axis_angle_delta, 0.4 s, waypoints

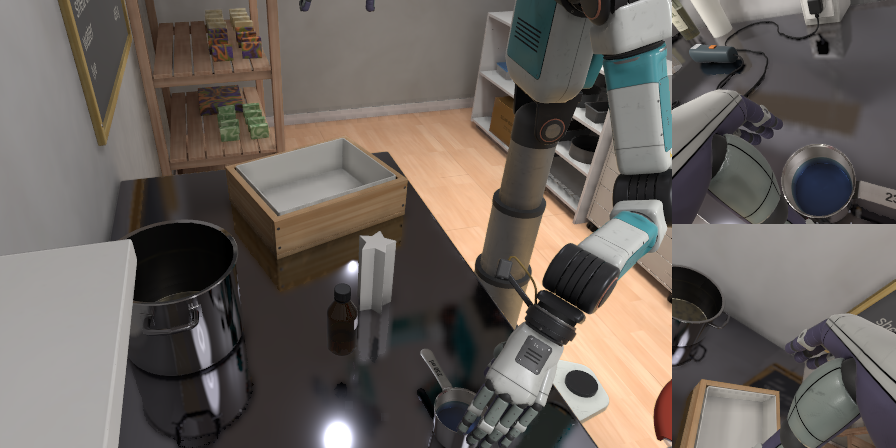R 447 58 510, 0 0 -100, 100 0 0, 93, tips 15 -10 122, 21 103 119, 4 105 123, -13 105 119, -28 101 98. L 296 574 92, 25 -18 -95, -57 -82 0, 93, tips 15 10 122, 21 -103 119, 4 -105 123, -13 -106 119, -28 -102 98. Camera 546 1017 718, -8 -82 -57, -100 10 0

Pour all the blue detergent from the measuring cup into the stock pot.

right position: 0.0 0.0 0.0
left position: 1.7 -1.2 -5.2; thumb: 0.0 -0.2 0.0; index: 0.0 0.2 0.1; middle: 0.0 0.2 0.0; ring: 0.0 0.2 0.0
